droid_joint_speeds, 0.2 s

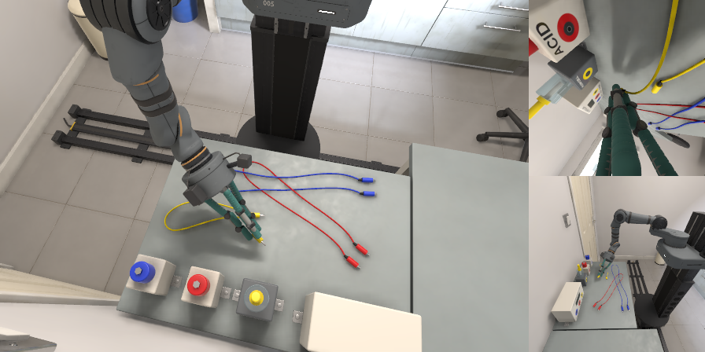R joints 46 -40 76 104 -47 -60 105, 613 43 61, 42 66 -62, -32 -54 -78, 15. Torso joints 866. Base. Camera 769 105 722, -41 -9 -91, -22 97 0

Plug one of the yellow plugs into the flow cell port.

[-0.03, -0.35, -0.03, 0.58, 1.55, -0.48, -0.31, 1.00, 0.000, 0.000, 0.000, 0.00]
